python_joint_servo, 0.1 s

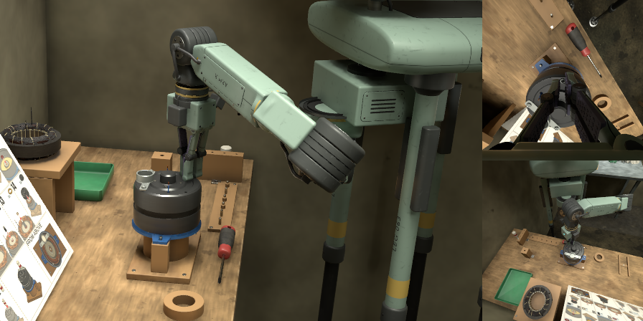R joints -67 107 55 130 54 104 79, 513 -21 180, 0 0 -100, -46 89 0, 8. Torso joints 597. Base. Camera 953 1373 768, -34 -87 -36, -94 34 6
arm.servo_j([-1.168, 1.870, 0.954, 2.269, 0.935, 1.811, 1.386])
arm.gripper.move(0.008)
torso.move(0.597)
base.move(0.000, 0.000, 0.000)

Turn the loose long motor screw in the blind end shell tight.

arm.servo_j([-1.146, 1.855, 0.947, 2.265, 0.933, 1.827, 1.862])
arm.gripper.move(0.006)
torso.move(0.598)
